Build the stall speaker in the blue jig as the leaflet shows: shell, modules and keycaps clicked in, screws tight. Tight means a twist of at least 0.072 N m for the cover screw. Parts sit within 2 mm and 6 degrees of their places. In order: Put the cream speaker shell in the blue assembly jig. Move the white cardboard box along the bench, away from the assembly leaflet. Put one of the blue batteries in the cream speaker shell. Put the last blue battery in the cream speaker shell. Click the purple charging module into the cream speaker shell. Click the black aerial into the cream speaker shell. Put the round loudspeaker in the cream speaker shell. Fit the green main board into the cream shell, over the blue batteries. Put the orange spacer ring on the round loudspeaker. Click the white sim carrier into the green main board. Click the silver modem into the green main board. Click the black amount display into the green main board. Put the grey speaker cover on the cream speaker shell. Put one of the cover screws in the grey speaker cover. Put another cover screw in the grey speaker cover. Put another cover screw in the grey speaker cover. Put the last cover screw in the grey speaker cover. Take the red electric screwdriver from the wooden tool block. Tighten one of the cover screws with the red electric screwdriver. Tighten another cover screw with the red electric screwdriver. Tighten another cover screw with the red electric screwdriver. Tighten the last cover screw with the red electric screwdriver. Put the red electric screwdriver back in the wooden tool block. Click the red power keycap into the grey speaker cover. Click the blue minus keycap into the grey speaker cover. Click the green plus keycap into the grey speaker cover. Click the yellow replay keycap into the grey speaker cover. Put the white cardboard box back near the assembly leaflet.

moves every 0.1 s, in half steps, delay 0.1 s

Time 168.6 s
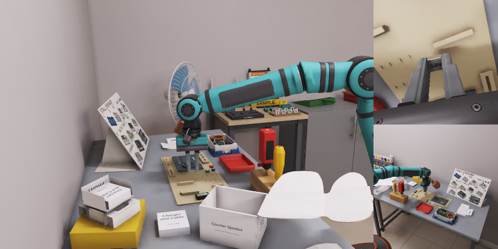C515 R507616525500600499401500489018

R560494667502408502500
R560494667502408500500
R560492667502408500500
R560492667502408500500
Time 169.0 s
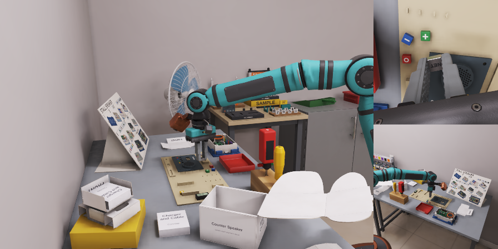C515 R516616555500600500422500438018

R560492667500408500500
R558494667500408500500
R558494667500408500500
R558494667502410500500
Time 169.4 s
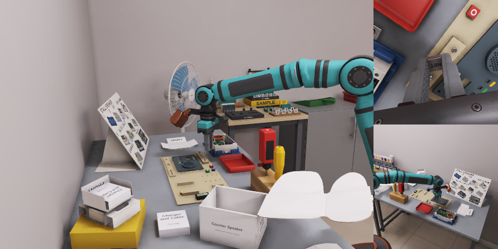C515 R525615581500600499462499408018

R559492661502412500500
R555494649502418500500
R545494623500432500500
R536494595500448500500
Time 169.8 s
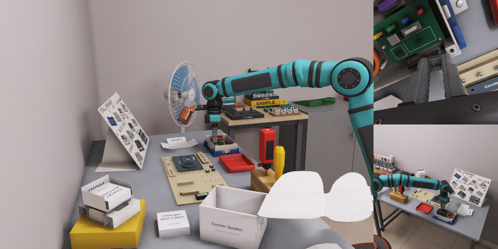C515 R532614603500600500502500400018

R523496559500468500500
hold
R506496510
hold
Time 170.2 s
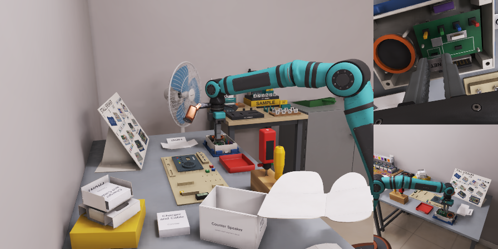C515 R536614613500600500520500402018

hold
hold
R502512498
R502526498
R502534498502498500500
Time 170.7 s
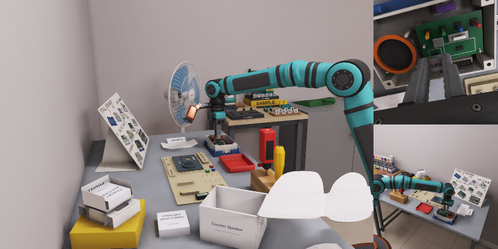C515 R536615613500600500520500402018

R502530498
R502518498
R502508500500500502500
hold
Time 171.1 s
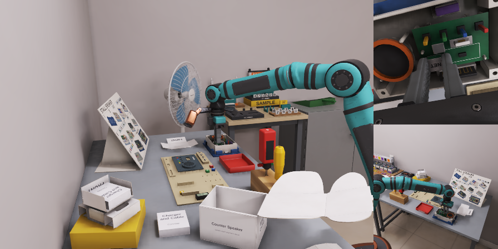C515 R536620613500600500521500402018

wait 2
R502506498
R502510498
R502514498
R502520498
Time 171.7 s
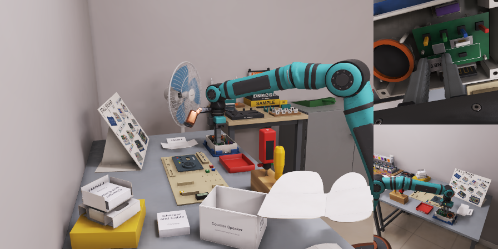C515 R536620613499600500521500402018

R502524498
R502526498
R502516498
R502502498
R502500498
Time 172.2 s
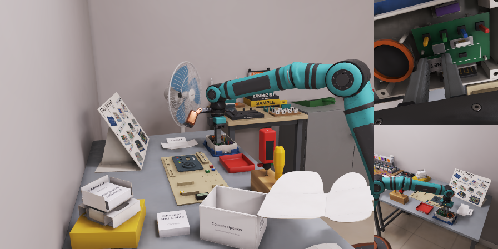C515 R536620613499600501521501402018

hold
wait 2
R502500498500500500510
R502500498500500500504
hold
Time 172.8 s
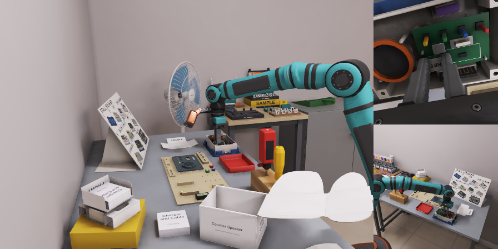C515 R536620613500600500521500402027

hold
hold
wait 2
R502472500
R502444498
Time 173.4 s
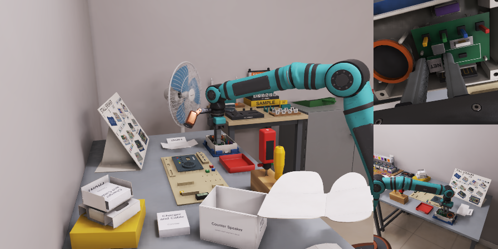C515 R536620613500600500521500402022

R502406492500502500500
R498384480500508500500
R491396440500522500500
R482426396500536500500
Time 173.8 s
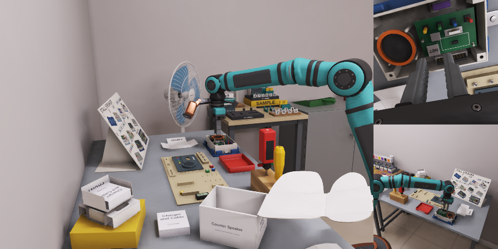C515 R535605610500600500517500401022

R475466359500548500500
R471496341500554500504
R472514335500556500500
R472522333500558500508
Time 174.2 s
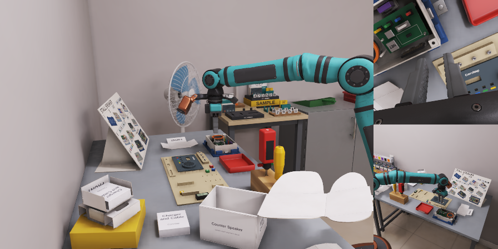C515 R531602590500600501493501400022

R472524333500558500500
R472522333500558502511
R470524333498558502500
R472522331498558502507
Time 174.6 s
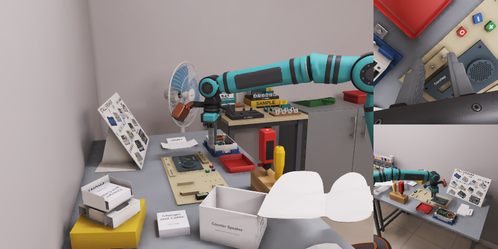C515 R526606561500600501459501409033

R470524331498558502500
R472524331500558500503
R472524331500558500500
R470522333500558500504
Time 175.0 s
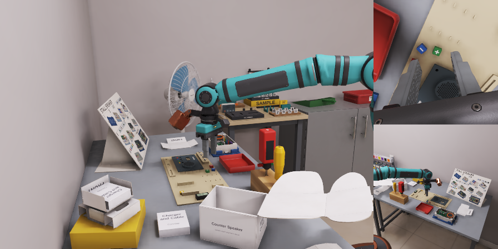C515 R521610535500600501432501427040

R470524333498558502500
R472524333498558502504
R471522339498556502500
R473520351500552500508
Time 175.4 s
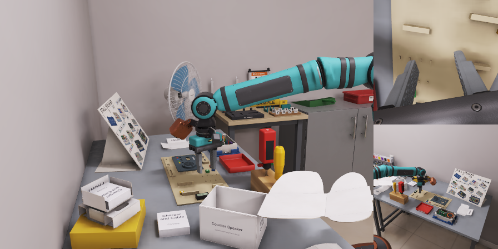C515 R516615509500600501413500451048

R479518378500544500500
R486512406498534500500
R493506442
R497500470498510500500
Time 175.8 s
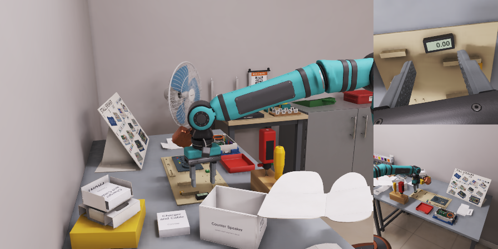C515 R513617493500600501405500469056

hold
R500498496
hold
hold
R502514498
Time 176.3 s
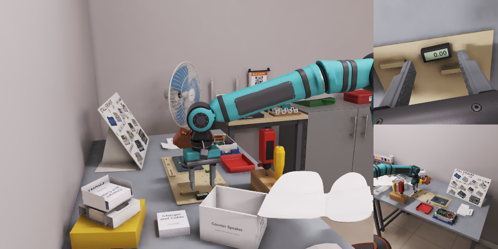C515 R513617491500600500404500472056

R502530498
R502542498
R502544500
R502530500
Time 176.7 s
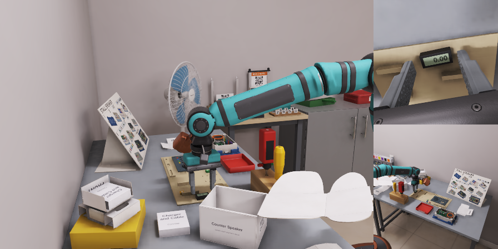C515 R513622491500600500404500472056

hold
hold
R502500498500500500460
R502498498500500500460
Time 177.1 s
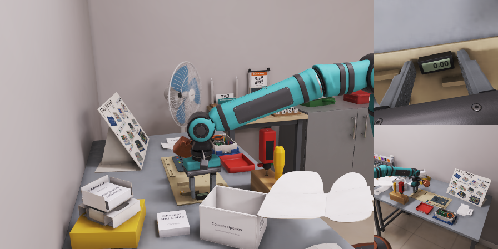C515 R513625491500600500404500472044

R502498498500500500460
R502498498500500500490
R502498500500500500490
R502498500500500500490
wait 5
R504476504500502500500
R506456514500506500500
R513446548500520502500
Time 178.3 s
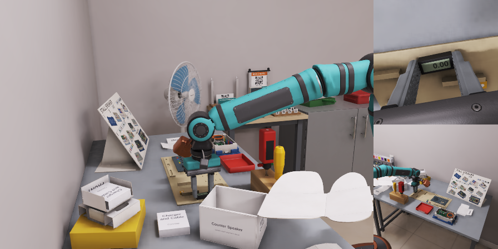C515 R513623491500600500404500473043

R522450586500536502500
R529464623500552500500
R533474643502560500500
R537482655502564500500
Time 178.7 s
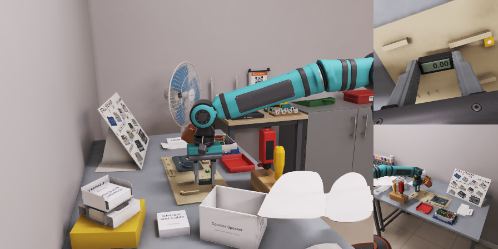C515 R516617505500600499400500492043

R539484659502566500500
R539486661502566500500
R539486661502566498500
R539486659502566498500
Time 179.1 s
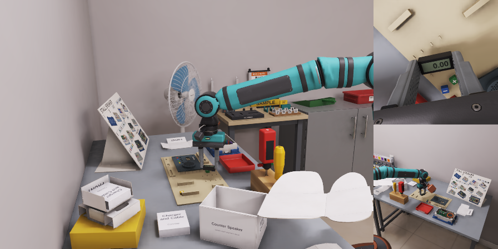C515 R521615529499600499404499527043

R539486659502568498500
R539486659502568500500
R539486661502568500500
R539486661500566500500
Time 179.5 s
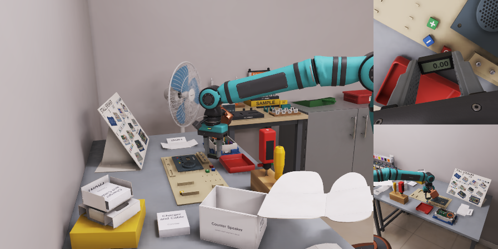C515 R527613554500600500420500560043

R539486661500566500500
R539486661500566500500
R539486659502566498500
R537486653502564498500
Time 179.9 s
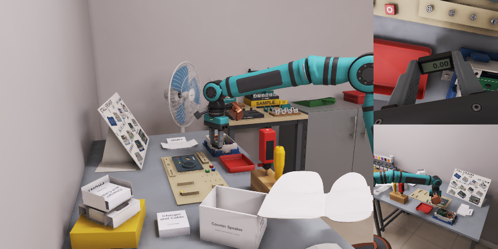C515 R533611583499600499451500587043

R533490639502558498500
R528502607502546500500
R520512572502532500500
R511514540
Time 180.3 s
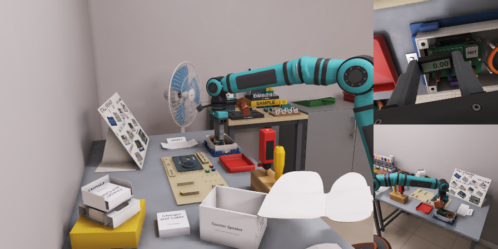C515 R537611602500600500476500597043

hold
hold
hold
hold
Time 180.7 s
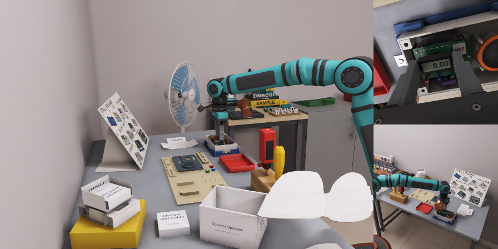C515 R537613604500600500479500598043

R504512498
R504526498
R504534498
R502530498
R502518498
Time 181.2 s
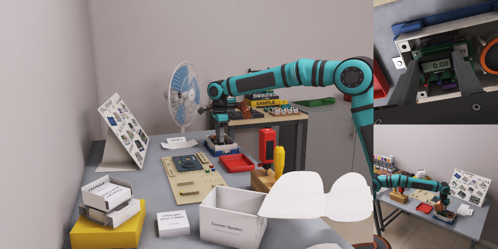C515 R538616604500600500479500598043

R502508498
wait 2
R502506500
R502510500
R502514500
R502520500
R502524500
R502526500
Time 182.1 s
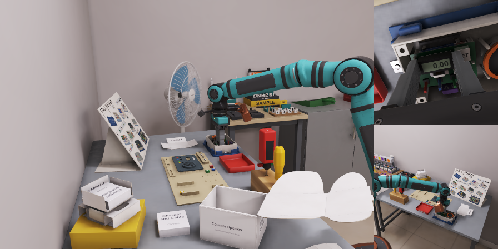C515 R538618604500600501479499598043

R502516500
R502504498498502500500
R502500498
hold
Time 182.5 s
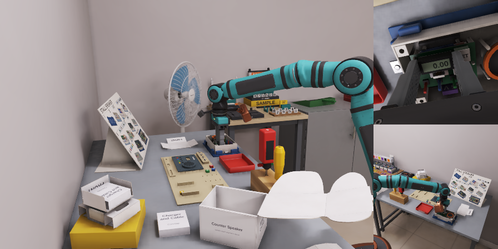C515 R538618604500600500480500598043

R502500498500500500500
hold
hold
R502500498500500500510
R502500498500500500504
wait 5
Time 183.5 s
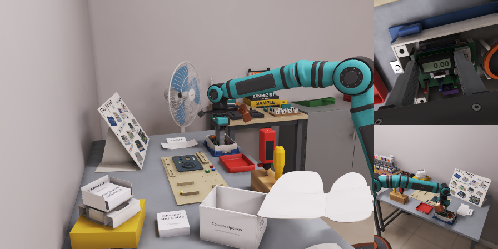C515 R537618604500600500480500598047

hold
R502478500
R500458496
R483444474
R463446445
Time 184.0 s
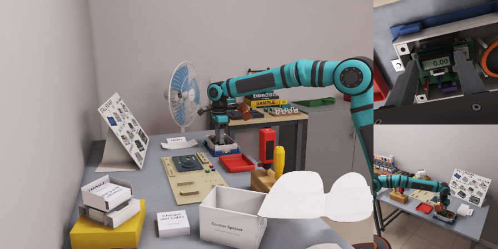C515 R537614604500600500480500598047

R438468415
R422490396500500500504
R413506382
R409512378500500500506
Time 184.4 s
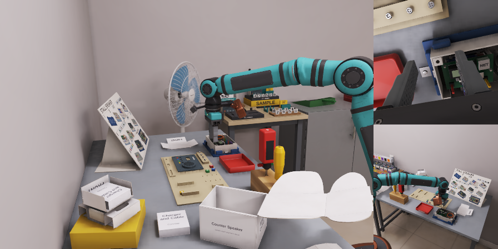C515 R526611589500600500480500598051

R409514374
R409514376498500502505
R413514382
R420512392498500502511
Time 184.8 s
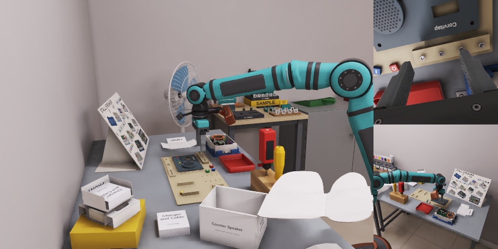C515 R511614570500600500480500598061

R436510411
R451508431
R473502457
R486500478
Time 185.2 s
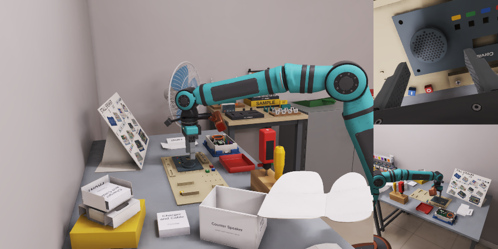C515 R502616558500600500480500598072

hold
hold
hold
hold
R502518500500498500500
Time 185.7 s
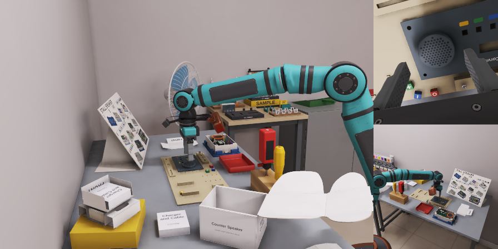C515 R501616557500600500480500598072

R502538500
R502554500
R502554498
R502538498502500500500
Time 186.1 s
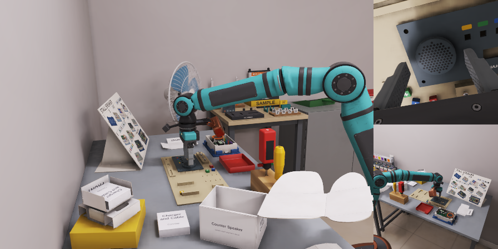C515 R501623557500600499479501598072

R502520498
hold
R502500498500500500460
R502498500500500500460
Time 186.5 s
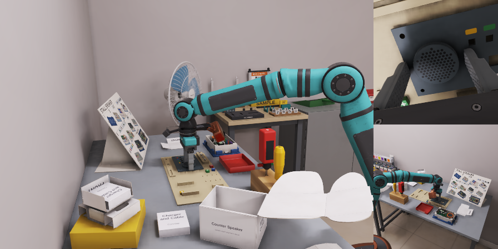C515 R501626557500600500479500598071

R502498500500500500460
R502498500500500500490
R502498500500500500490
R502498500500500500490
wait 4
R504476502500496500500
R508456510500486500500
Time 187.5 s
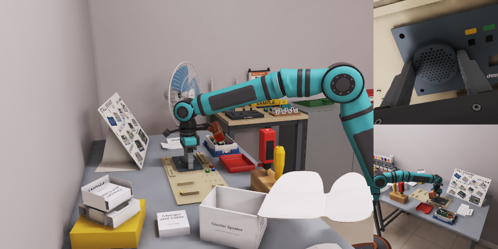C515 R501626557500600500479500598055

R519444530500458500500
R533446555500428502500
R542460575500402502500
R548470587502386502500
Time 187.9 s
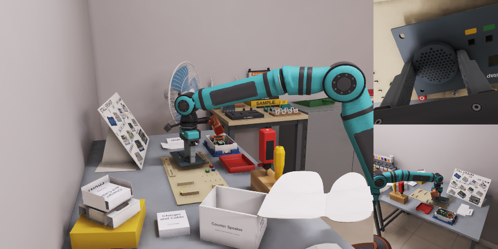C515 R504619562500600499456501590055

R552476591502378500500
R552478595502376500500
R554480595502376500500
R554480595502374500500
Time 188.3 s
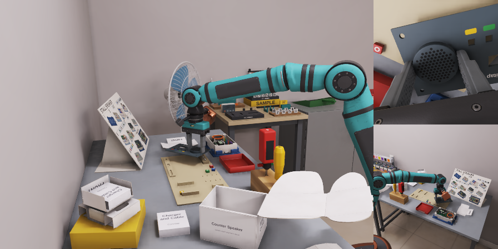C515 R511616575500600500414500551055

R552480595502374502500
R552480595500374502500
R552480595500374502500
R554482595500374500500
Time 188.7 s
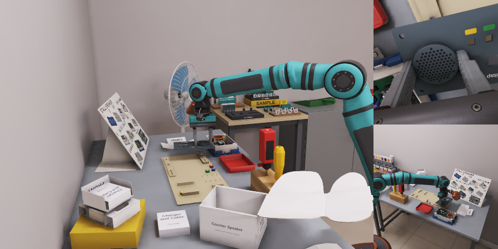C515 R519613592500600500403500477055

R554482595502374500500
R554480595502376500500
R552480595500376502500
R552480593500376500500
